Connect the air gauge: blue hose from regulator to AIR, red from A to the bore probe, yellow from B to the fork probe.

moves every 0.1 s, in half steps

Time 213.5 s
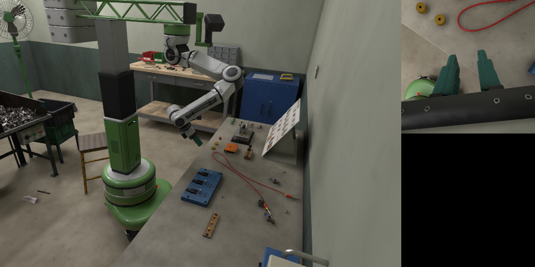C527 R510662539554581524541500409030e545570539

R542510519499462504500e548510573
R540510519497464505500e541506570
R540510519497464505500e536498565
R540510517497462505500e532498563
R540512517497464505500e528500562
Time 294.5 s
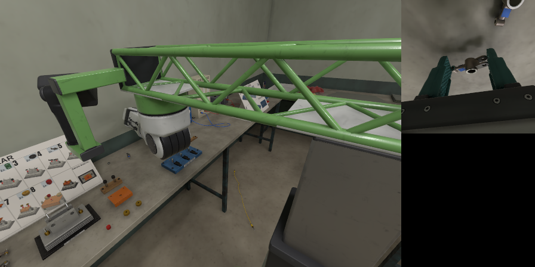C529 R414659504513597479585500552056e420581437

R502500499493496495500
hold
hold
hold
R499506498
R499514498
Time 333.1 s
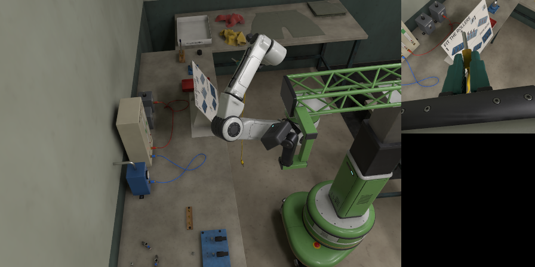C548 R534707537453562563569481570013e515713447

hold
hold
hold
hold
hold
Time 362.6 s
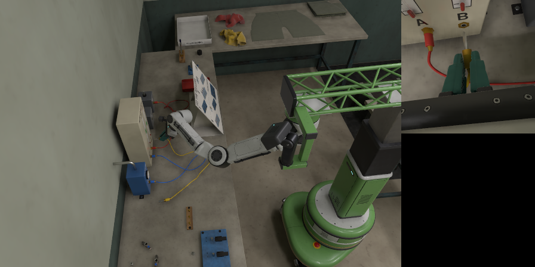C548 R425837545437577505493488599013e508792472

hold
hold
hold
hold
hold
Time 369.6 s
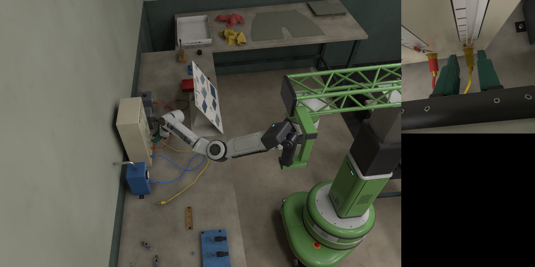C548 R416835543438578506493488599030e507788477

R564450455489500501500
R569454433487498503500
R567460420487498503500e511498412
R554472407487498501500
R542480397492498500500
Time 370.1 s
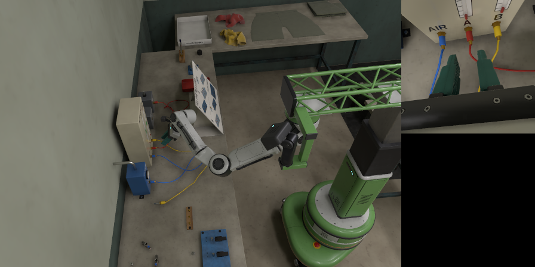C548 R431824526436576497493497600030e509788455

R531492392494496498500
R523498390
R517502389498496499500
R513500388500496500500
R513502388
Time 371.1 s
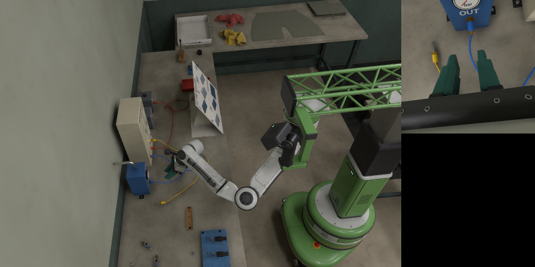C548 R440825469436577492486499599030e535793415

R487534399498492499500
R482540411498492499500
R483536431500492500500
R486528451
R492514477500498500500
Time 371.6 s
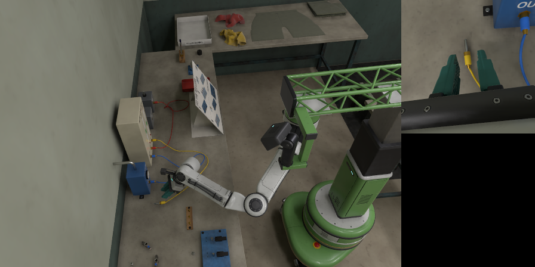C548 R436834448437577487480500598030e543796411

hold
hold
hold
R496524499500502500500
R494548498500504500500
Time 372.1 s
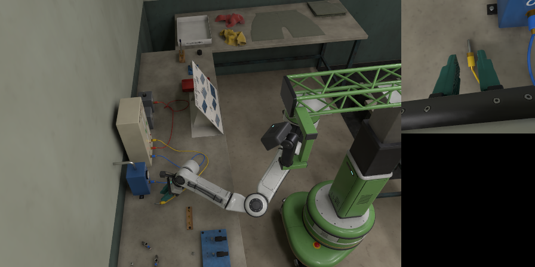C548 R435838447437577488481500598030e543797411

R492558500500504500500
R490552499499504502500
R490542499
R492534498500502500500
R496516499
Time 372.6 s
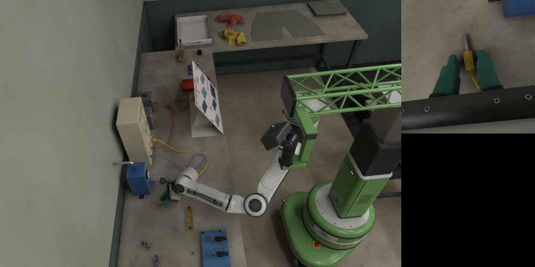C548 R433850447437577489483500599030e544801414

hold
hold
R500500500500500500470
hold
hold
hold
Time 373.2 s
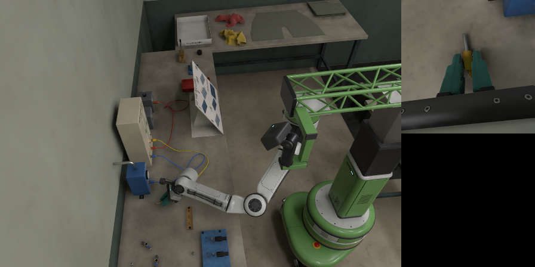C548 R433850447437577489483500599014e544802414

hold
hold
hold
hold
R501476504
R501452513
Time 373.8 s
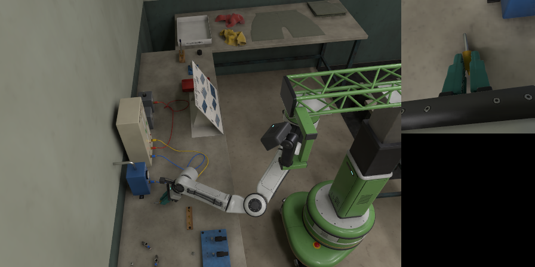C548 R433847447436576489483500599012e543801414

R502428532500502500500
R503418550
R504412563500502500500
R505414567500504500500
R506416572
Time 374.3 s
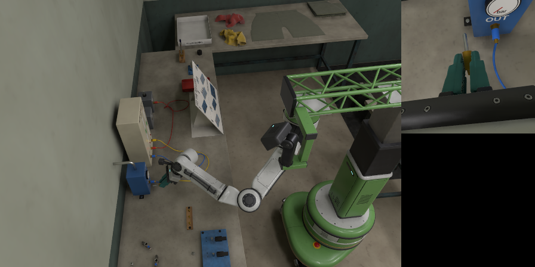C548 R434826462436576491486500599012e536792414

R505416574500504500500
R505416576
R505416574501504498500
R505416574500504500500
R505416574500504500500
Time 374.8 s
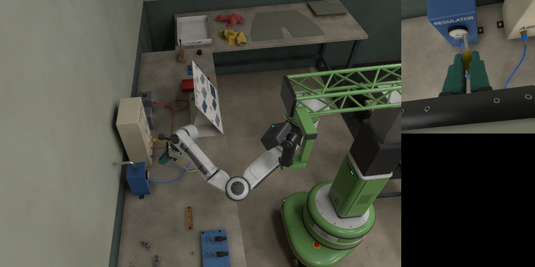C548 R435804481436577493489500599012e524781421

R505416574500504500500
R505416574
R505418574500504500500
R505418576
R505416574500504500500
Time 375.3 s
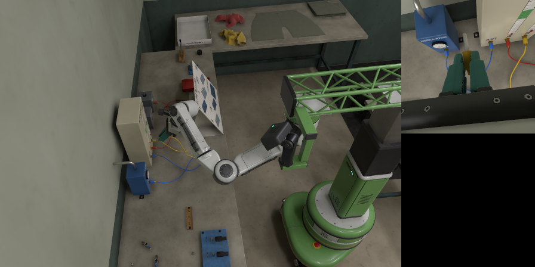C548 R437783500436577495492500600012e512767433

R505416574500504500500
R507416574500504500500
R507416574500504500500
R505416574
R505416574500504500500
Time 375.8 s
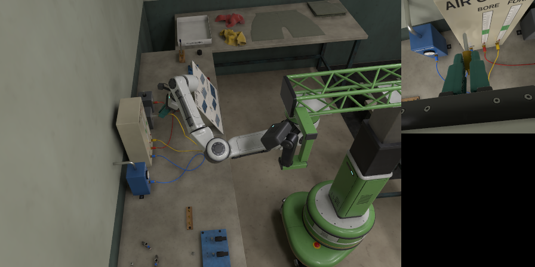C548 R438761519436577497495500600012e504751449

R505416576
R505416574499504502500
R505418574499504502500
R506418572500504500500
R507424568500504500500
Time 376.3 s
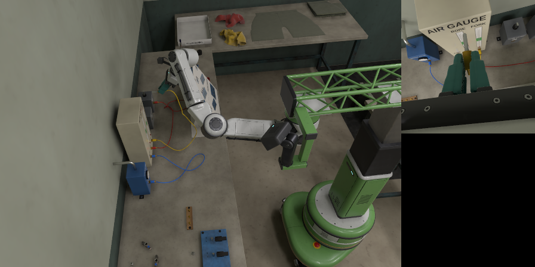C548 R439740539437577499499500600012e502735469

R506430562
R505440551501502502500
R504452540
R502474523500502500500
hold
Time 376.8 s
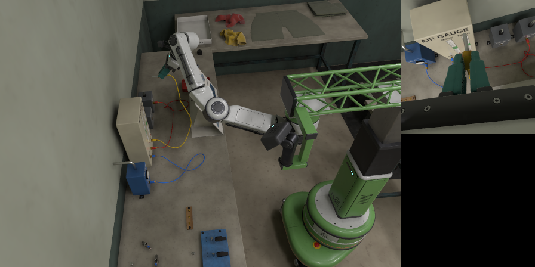C548 R440728549436577500500500600012e505725483

hold
hold
R500498500
hold
hold
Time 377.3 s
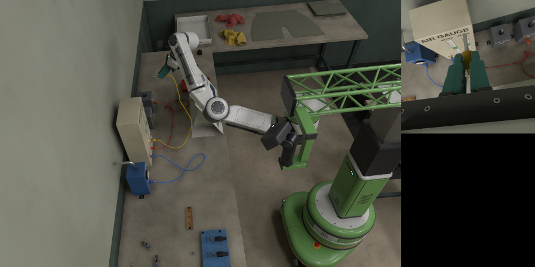C548 R440728549436577500500500600012e505725483

hold
hold
hold
B503497500
B509489500
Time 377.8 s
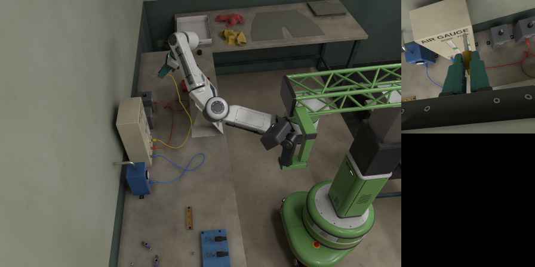C548 R439728550436577500500500600012e504725483

B517479500
B523471500
B527466500
B530464500
B529465500
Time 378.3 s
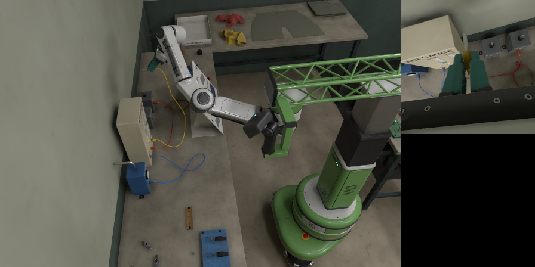C548 R424728566436577500500500600012e490725498

B525469500
B519475499
B512485499
hold
hold
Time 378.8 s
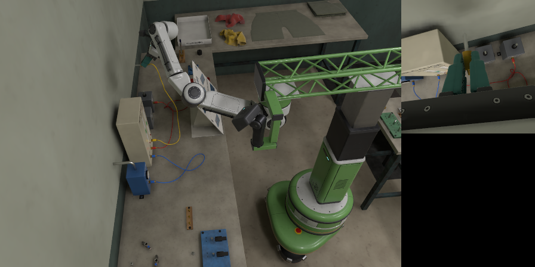C548 R416728574436577500500500600012e481725508

hold
hold
hold
hold
hold
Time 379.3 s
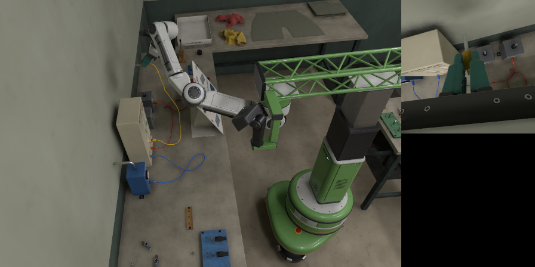C548 R416728574436577500501500600012e481725508

hold
hold
hold
hold
hold
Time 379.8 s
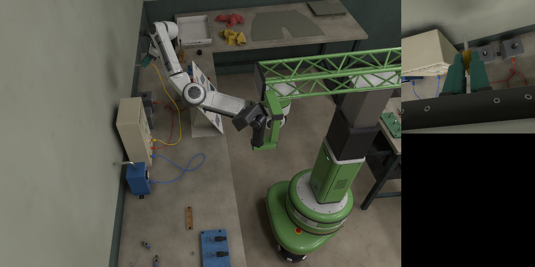C548 R416728574436577500501500600012e481725508

hold
hold
R499510520500502500500
R499524543499504502500
R499538568499504504500
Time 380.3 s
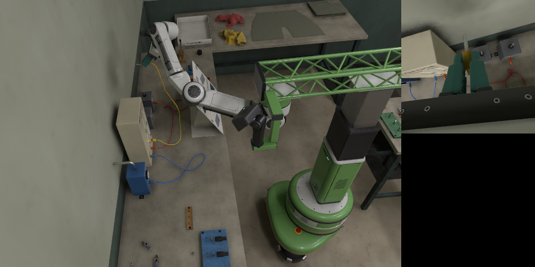C548 R416730578436577501502500600012e481726511

R497546582501506504500
R496552594501508504500
R495554596500508506500
R495552596500508506500
R498552595501508504500
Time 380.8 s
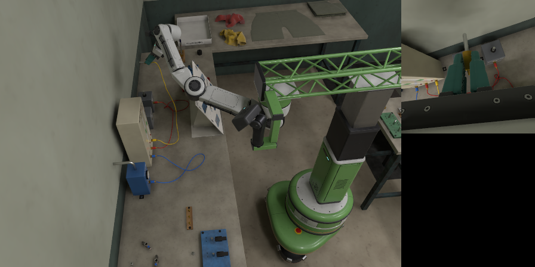C548 R415745604433574505509501600012e482732527

R500554595501508504500
R500558593503508505500
R508564589501506504500
R516570581501504502500
R532576566501502498500
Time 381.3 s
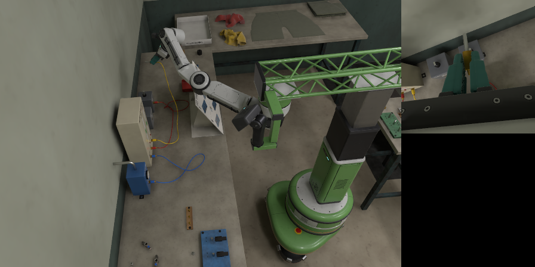C548 R417762626432572509513500599012e488739546

R544584545500500494500
R556588517500498492500e490546497
R556590490499496489500
R548590465499494489500
R538590450499492489500
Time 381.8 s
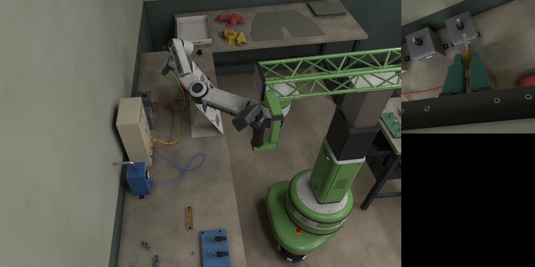C548 R430785626437577507510500599012e486752544

R524588434499490489500
R514584425498490491500
R502582422500490492500
R494580422500490492500
R481580425500488494500
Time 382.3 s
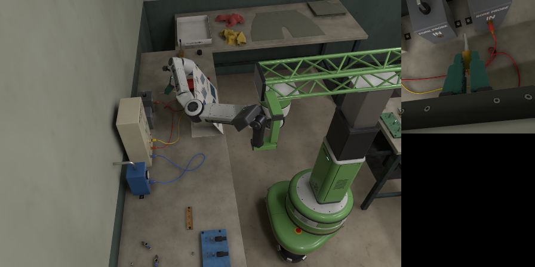C548 R431807607442582501502500600012e480767527

R471578430500488494500
R459578437499488496500
R453580442499490498500
R465582452499492504500e505536466
R484582460499496510500
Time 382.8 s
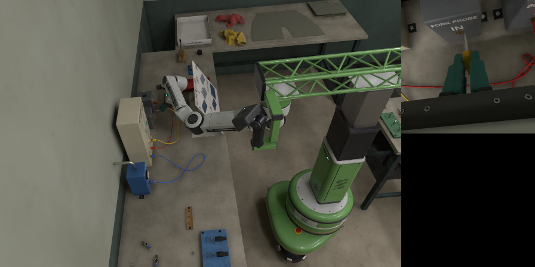C548 R422826593444583496493500600012e480778517

R496570474501500513500
R499552487501500513500
R499524496500500508500
R499508502
hold
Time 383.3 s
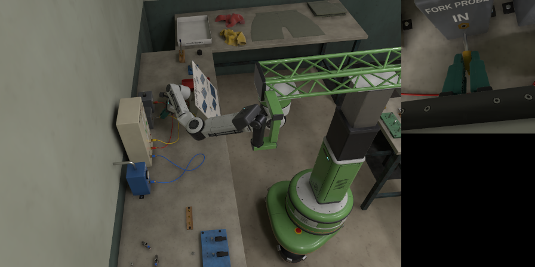C548 R421837590437578496493500600012e482785513

R500498500
hold
R498502499
R490508499499500496500
R486510498
R484506498
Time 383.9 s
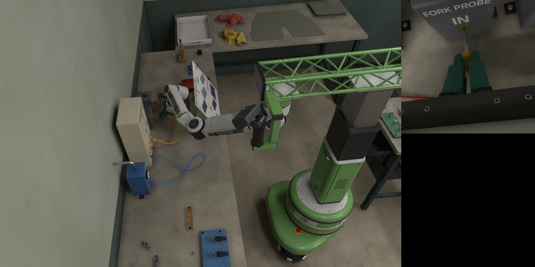C548 R419839590439579495493500600012e482785514

R486502498
R486500498
R484498500
R480498499
R476498498
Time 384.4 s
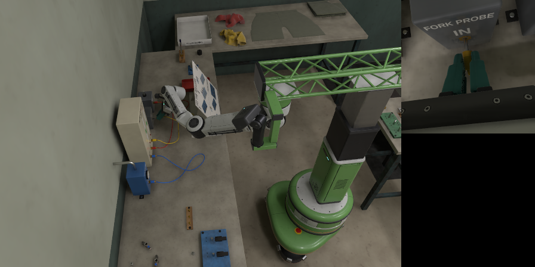C548 R415839589439579495493500600012e482784515

R474500497
R472500497
R469498498
R468498496
R470498496501500502500
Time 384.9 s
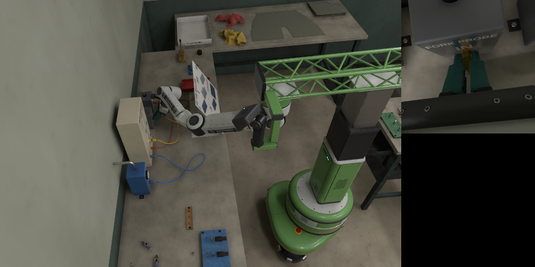C548 R410839589440580495493500600012e482783518

R478498498
hold
R486496498
R494496498
R502496499
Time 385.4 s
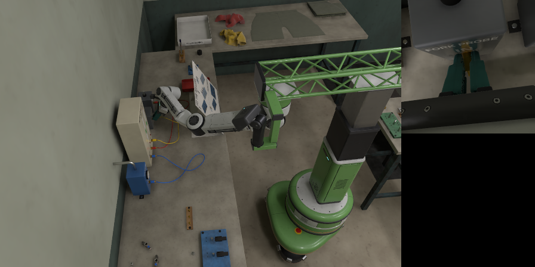C548 R409839589440580495493500600012e482783518

R506496500
R508498500
hold
hold
R504498499500500500518
R501498498
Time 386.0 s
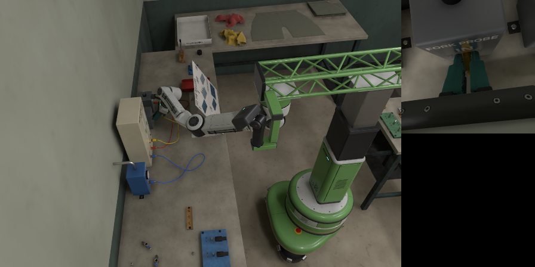C548 R409839589439579496493500600012e482783517

hold
R504496499
R518486496501500498500
R535470486499502496500
R550458466501504490500
